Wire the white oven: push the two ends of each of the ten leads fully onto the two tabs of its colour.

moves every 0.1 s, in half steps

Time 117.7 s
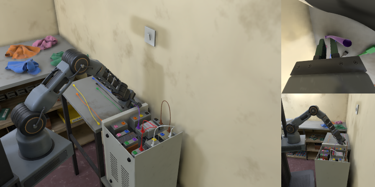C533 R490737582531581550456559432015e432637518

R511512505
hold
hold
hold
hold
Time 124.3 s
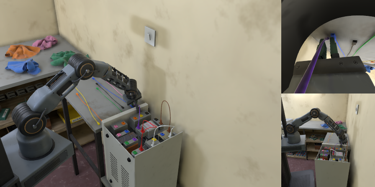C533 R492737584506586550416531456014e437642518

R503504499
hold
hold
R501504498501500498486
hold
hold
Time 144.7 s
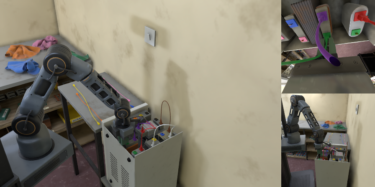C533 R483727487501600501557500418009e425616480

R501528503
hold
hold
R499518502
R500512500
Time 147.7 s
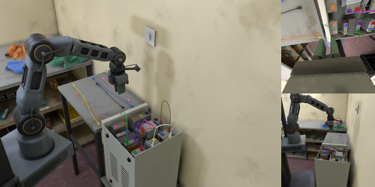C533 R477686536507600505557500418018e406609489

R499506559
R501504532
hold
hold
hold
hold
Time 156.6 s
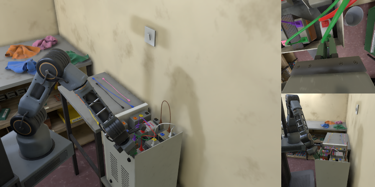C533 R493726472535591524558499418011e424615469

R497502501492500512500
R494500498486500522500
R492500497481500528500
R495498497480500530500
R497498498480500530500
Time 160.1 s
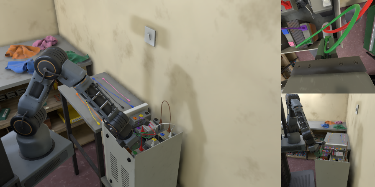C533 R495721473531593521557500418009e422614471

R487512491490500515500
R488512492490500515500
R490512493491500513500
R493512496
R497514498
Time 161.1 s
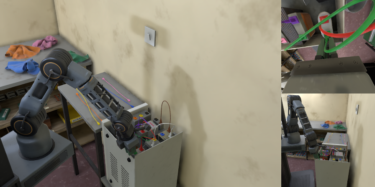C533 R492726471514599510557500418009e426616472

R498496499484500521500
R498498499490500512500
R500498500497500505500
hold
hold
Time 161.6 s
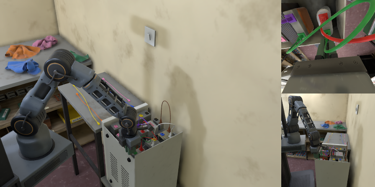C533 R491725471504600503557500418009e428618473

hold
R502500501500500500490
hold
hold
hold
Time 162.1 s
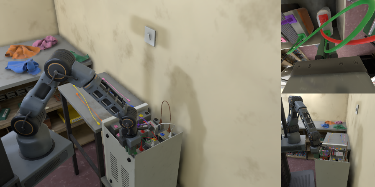C533 R492725471504600503557500418009e428618473

hold
hold
hold
R502500501
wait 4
R500498500
R500490500
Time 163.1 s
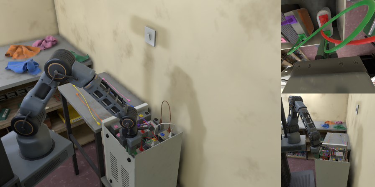C533 R492725471504600503557500418009e428618473

R500480500
R503480502503500495500
R507484504507500490500
R510488507510500485500
R512488508512500482500
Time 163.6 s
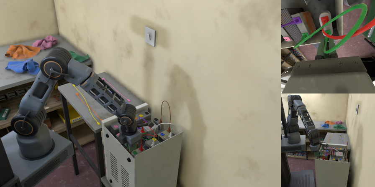C533 R493721472510599507557500418009e425616473

R512492508512500482500
R510494507510500485500
hold
hold
hold
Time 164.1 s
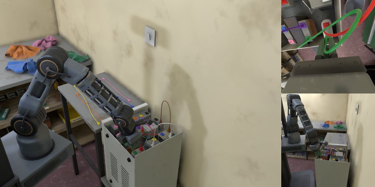C533 R495719473521597514557499418009e422614472

R493510496502500501507
R487520491
R487524491
R490520493
R493516496
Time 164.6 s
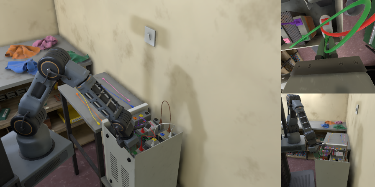C533 R493724472520597515557500418009e424615471

R497514498
R498510499
R500506500499500502500
R498502499493500510500
R496498499488498518500
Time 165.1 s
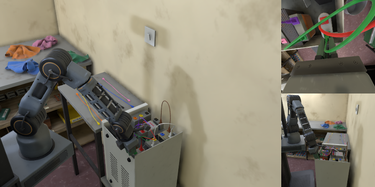C533 R492726471517598513557500418009e425616471

R496498499483498522500
R498496499484500521500
R498498499491500513500
R499498497497500505500
hold
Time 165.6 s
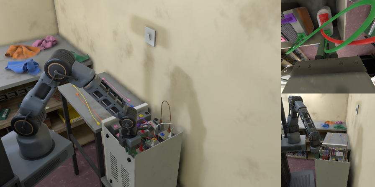C533 R491725471503600503558500418009e428618473

R500500500
R502500501500500500490
R502500501
R502500501
R501500503
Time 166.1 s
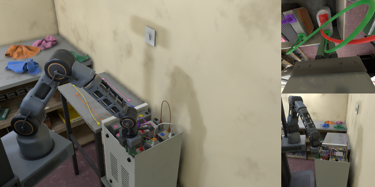C533 R492725471503600503557500418009e428618473

hold
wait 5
R500498500
R500490500
R498478499
R490464493
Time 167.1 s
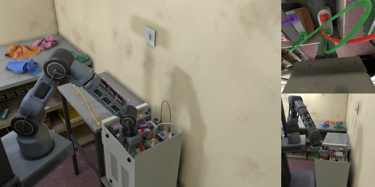C533 R492723471503600503557500418009e427617474

R481450485
R476422482
R478394483500502500500
R485374490501508498500
R491368499502518497500
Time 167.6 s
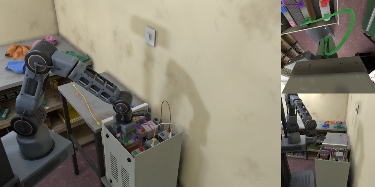C533 R486700467505600503555500417009e411609473

R494378524505530496500
R490400556506540494500
R484448594506544494500
R477492623508542495500
R475516637508540495500
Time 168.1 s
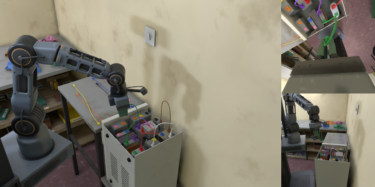C533 R483680485511599505524502403009e397605477

R474520638509538494500
R474520638510538495500
R474522638510538495500
R474522638510538495500
R473528636512538496500
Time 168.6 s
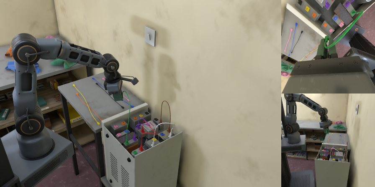C533 R476686521518598507490509401009e397606482

R478556614512540496500
R482592589512542496500
R488620562515540495500
R491630542515538495500
R496628528512534496500
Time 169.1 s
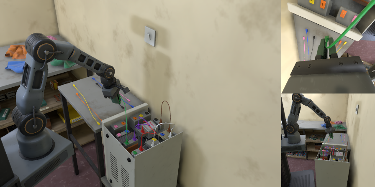C533 R472709543525596511456521413009e407610495

R500616519511530498500
R502592511509524497500
R502566504507516497500
R502534501503508499500
R501514498
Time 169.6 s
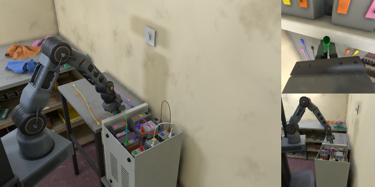C533 R472730546529595512441528424009e417618505

hold
hold
R500500500500500500515
hold
hold
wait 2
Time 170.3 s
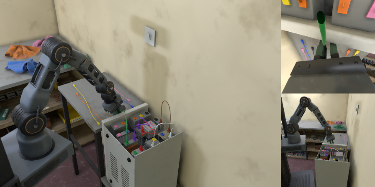C533 R472730546529595512441528424018e417618505

hold
hold
hold
R493496500500500500511
R477486509
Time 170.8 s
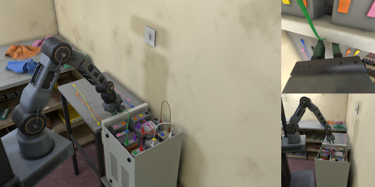C533 R472730546529595512441528424024e417617505

R469468515
R470450516
R483444511
R494450506
R501466503
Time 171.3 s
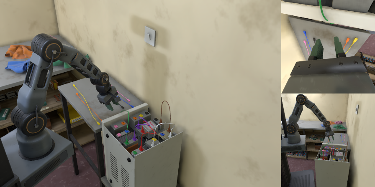C533 R466718549530595512441528424034e409612500

R502484501
hold
hold
hold
R501498496497490501500
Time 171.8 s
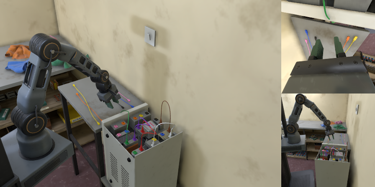C533 R466716549529595512442528424034e408612499

R501494491492476502500
R504490486489462502500
R505488484486452503500
R506486480483444503500
R504484479483440503500
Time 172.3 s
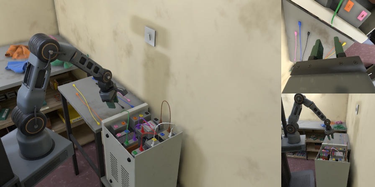C533 R467713545522597511477516404034e408611497

R504484479483436503500
R505486477485436505500
R507486478485436505500
R507484478487436506500
R505486482490440505500
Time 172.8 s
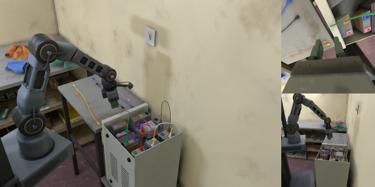C533 R469709539513599508533503406034e408610494

R504488483492448505500
R504490486493460503500
R502494489495472504500
R502498494496486502500
hold
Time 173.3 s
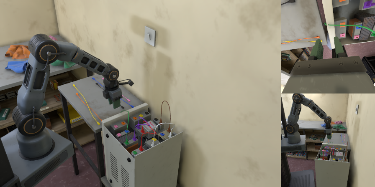C533 R470707536508600506557500418034e409610493

R500500500500498500500
hold
hold
R498500511497512501504
R494498520496524502500
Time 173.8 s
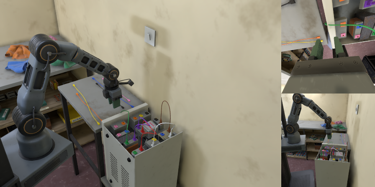C533 R469707538508600504553500415034e409610494

R492500531492536505500
R490504537490546505500
R490516541487556506500
R489528538487560506500
R490538534486562503500
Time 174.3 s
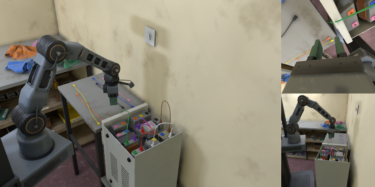C533 R467711547502600492509491401038e413615502

R491542528484562499500
R494546520483564496500
R497548512483562496500
R498546503485556497500
R498542499486548496500
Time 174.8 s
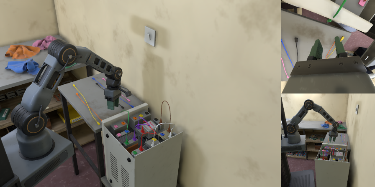C533 R465723551496597477456478413038e420624513

R499532497489536495500
R498522499492524495500
R498512499497514498500
hold
hold
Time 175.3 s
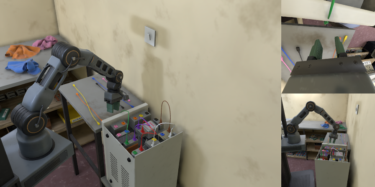C533 R465728551495596473442475422038e422627516

hold
R503504495504502498480
R509506489509506494500
R512508486513510492500
R513508487514510493500
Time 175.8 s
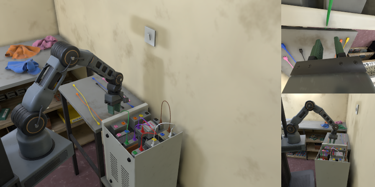C533 R467729549498598480438483424031e422626514

R513508487514510493500
R513508487512510493500
R510508488510508495500
R510508488509506497500
R510508488
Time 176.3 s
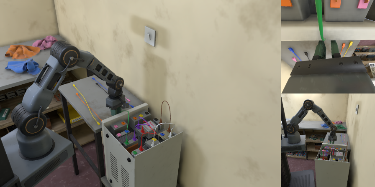C533 R470731545501600490432494427018e423624510

R509508489501502498500
R506506494
hold
hold
R501502498500500500482
hold
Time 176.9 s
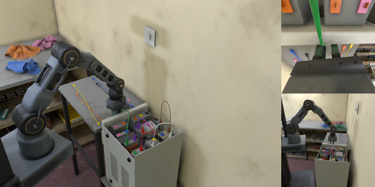C533 R471732545502600491431494428018e424624510

hold
hold
hold
hold
hold
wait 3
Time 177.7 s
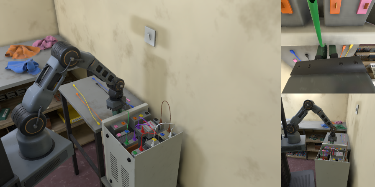C533 R471732544502600490431494428010e424624510

R502476501
R500450500500496500500
R494422491503488499500
R486408477504476498500
R485400457505464496500
